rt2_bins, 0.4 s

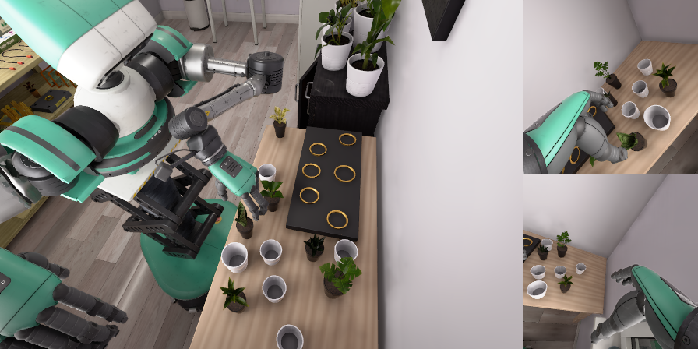R 374 -376 362, 3 14 -99, 99 -14 1, 96, tips 15 -12 123, 21 106 124, 4 106 125, -13 107 122, -28 104 102. L 435 -90 188, 0 -1 -100, -99 13 0, 79, tips 15 0 124, 24 -94 126, 6 -94 125, -10 -40 66, -21 -39 60. Camera 645 -357 723, -30 54 -79, 91 40 -7

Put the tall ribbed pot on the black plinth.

0 126 126 128 128 129 127 0 128 128 128 128 128 128 128 128 128 128 128 128 128 128 128 130 90 80 127 128 122 44 128 128 128 128 128 128 128 128 128 128 128 128 128 128 128
